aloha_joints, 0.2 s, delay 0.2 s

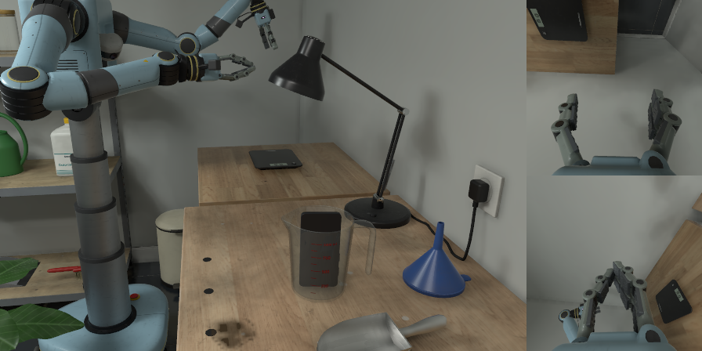R joints -9 65 128 1 -20 -39, 525 -329 1246, 96 29 -2, 4 -19 -98, 0. L joints 70 0 65 0 -114 0, 684 242 1262, 36 0 -93, 0 100 0, 104. Torso joints 567. Camera 383 -1554 1361, 14 94 -33, 99 -14 0
[1.218, 0.001, 1.138, 0.001, -1.981, 0.000, 1.00, -0.149, 1.132, 2.239, 0.018, -0.345, -0.680, 0.00, 0.567]

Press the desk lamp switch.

[1.218, 0.001, 1.137, 0.001, -1.981, 0.000, 1.00, -0.030, 1.100, 2.241, 0.314, -0.629, -0.380, 0.00, 0.567]
